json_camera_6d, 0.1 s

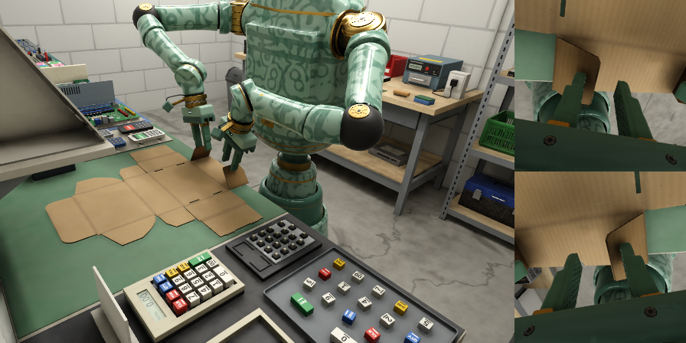R -164 -78 1067, 13 95 27, -63 -13 76, 42. L -76 -27 984, -24 72 65, -59 -64 50, 32. Base. Camera 504, 5 -88 -47
{"right": {"position": [-0.164, -0.078, 1.067], "rotation": [-0.764, 0.272, -0.585, -0.632, -0.134, 0.763], "gripper": 0.042}, "left": {"position": [-0.076, -0.027, 0.984], "rotation": [-0.770, 0.263, -0.581, -0.591, -0.637, 0.495], "gripper": 0.032}, "base": [0.000, 0.000, 0.000]}

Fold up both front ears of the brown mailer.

{"right": {"position": [-0.158, -0.057, 1.068], "rotation": [-0.764, 0.279, -0.582, -0.619, -0.060, 0.783], "gripper": 0.032}, "left": {"position": [-0.085, -0.017, 1.000], "rotation": [-0.770, 0.261, -0.582, -0.573, -0.684, 0.451], "gripper": 0.032}, "base": [0.000, 0.000, 0.000]}
